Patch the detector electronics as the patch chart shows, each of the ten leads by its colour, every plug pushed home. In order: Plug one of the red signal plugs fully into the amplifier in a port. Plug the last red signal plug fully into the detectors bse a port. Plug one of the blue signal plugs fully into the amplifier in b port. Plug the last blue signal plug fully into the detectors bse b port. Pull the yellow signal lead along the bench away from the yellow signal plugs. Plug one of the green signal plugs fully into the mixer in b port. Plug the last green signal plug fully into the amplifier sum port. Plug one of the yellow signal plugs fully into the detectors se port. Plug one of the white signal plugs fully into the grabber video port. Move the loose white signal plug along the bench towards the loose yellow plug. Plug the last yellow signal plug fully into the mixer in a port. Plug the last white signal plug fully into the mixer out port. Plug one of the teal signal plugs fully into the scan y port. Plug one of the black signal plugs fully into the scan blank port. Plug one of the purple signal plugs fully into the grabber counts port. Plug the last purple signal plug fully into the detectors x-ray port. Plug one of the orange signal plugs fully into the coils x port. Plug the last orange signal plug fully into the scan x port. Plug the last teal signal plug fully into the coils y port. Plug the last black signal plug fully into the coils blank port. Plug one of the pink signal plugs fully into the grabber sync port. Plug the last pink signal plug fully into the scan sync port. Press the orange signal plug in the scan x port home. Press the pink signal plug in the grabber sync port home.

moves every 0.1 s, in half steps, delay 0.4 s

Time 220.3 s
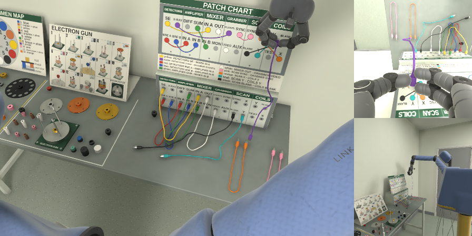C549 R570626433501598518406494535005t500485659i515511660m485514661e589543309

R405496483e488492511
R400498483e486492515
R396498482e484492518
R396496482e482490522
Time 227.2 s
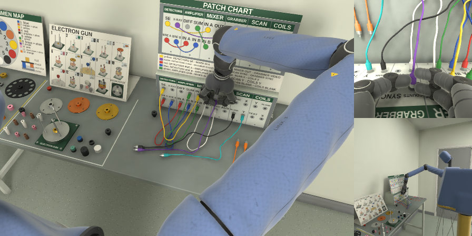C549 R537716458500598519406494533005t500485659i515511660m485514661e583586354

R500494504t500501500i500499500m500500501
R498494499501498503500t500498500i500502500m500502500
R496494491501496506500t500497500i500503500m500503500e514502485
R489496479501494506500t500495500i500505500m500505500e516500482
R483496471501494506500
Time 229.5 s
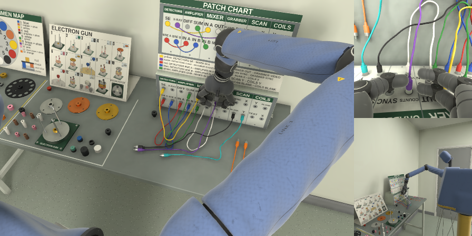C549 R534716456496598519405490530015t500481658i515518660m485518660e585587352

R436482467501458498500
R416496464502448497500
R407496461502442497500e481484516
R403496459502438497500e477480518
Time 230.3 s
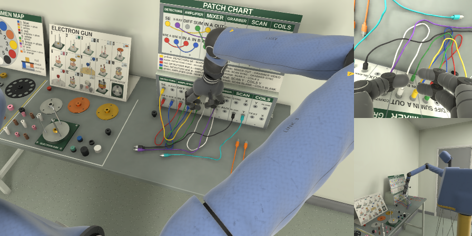C549 R519710445490598519401492493014t500481659i515518660m485518660e585579349

R403496459501432498500e457484535
R403494459502434497500e453484537
R402496458502434497500e450484539
R402496458501436498500e443484542
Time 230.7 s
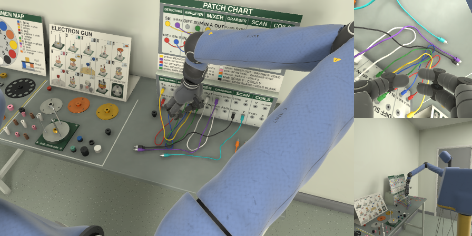C549 R496709436485598514418496442014t500481659i515518660m485518660e576573356

R407496461501440498500
R418496465502444497500
R437498473501450498500
R465498485500470500500
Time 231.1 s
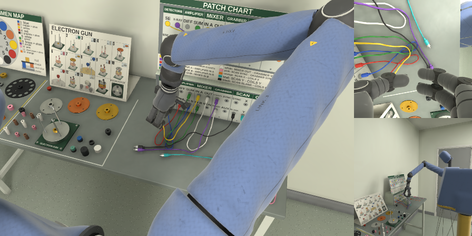C549 R476709427482598507455499411014t500481659i515518660m485518660e565568364

hold
hold
R498498499500500500500
R497502498
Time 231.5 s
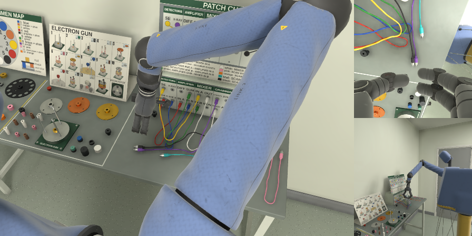C549 R462709421483598502489500401014t500481659i515518660m485518660e556566369

R493524496504498498500e496514510
R492550495508498498500e497530517
R489578491510498499500e498552527
R490594489512496500500e501564529
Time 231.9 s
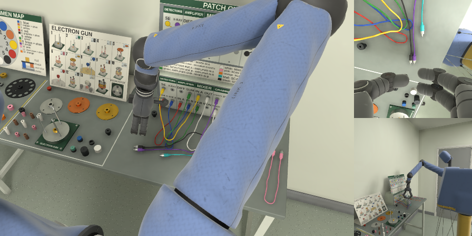C549 R461709420482598501494500400014t500481659i515518660m485518660e555566370

R492606490510496499500e499576532
R494602494509498501500
R496582495e514584518
R498562496503500499500e524586510
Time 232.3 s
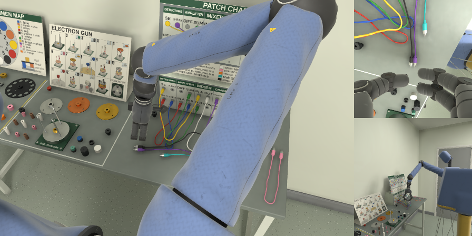C549 R459718420483598505495504400014t500481659i515518660m485518660e554571373

R497538498e527572502
R497522498e519554500
R497508493e519538496
R497504489e518532494
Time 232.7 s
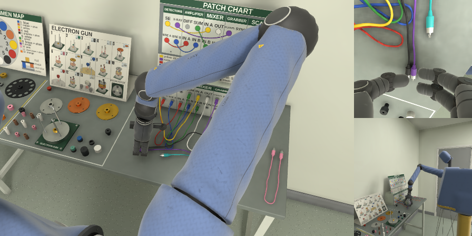C549 R459739418483598510497510401014t500481659i515518660m485518660e554587379

R497504486e519524493
R498504487e507514497
R498506487t500499501
R498506487t500498502
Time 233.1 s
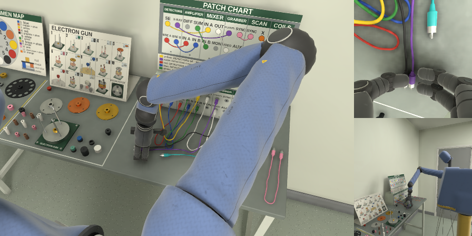C549 R458745418483598510497510401014t500482658i515518660m485518660e558599380

R498508485
R498508485
R498508487
Rt500497505
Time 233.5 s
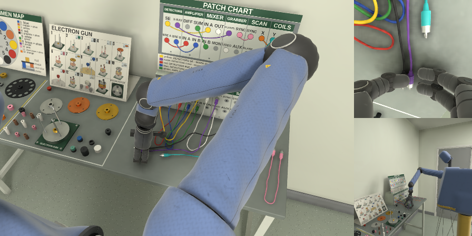C549 R458746416483598511497511401013t500482657i515518660m485518660e559601379

Rt500496505
Rt500495506
Rt500494506
R497506493
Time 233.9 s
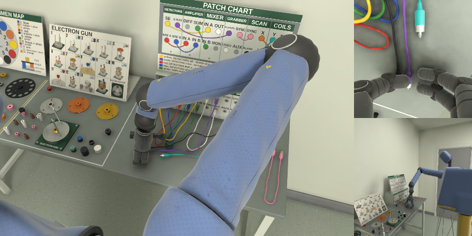C549 R458746414483598511497511401012t500483656i515518660m485518660e560601379

R497506486t500493507
R497506482
R497508479
R498504480t500494506
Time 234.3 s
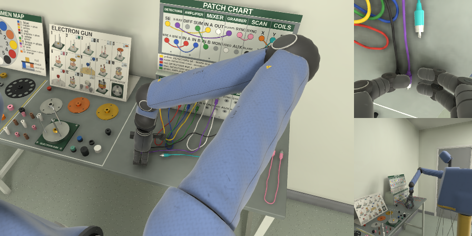C549 R458746414483598511497511401012t500483656i515518660m485518660e560601379

R497496486
R497492498
R498492515
R497494520t500499501
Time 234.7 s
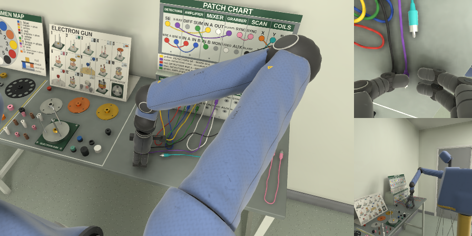C549 R458745411483598511497511401014t500481658i515518660m485518660e561601378

R497496512t500501500
Rt500502499
Rt500503498
Rt500503497
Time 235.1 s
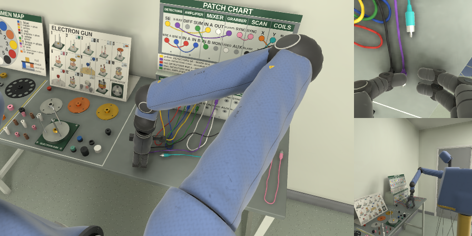C549 R458744412483598511497510401019t500477663i515518660m485518660e561600378

Rt500502497
Rt500502498
hold
R511496509494500501500e506494494
